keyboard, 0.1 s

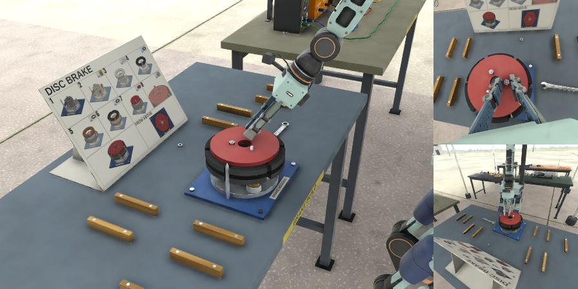R 76 613 1043, -57 82 10, 17 0 99, 23. Base. Camera 758, -1 53 84, 100 3 0

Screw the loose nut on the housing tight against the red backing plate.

> a1 f1 l2
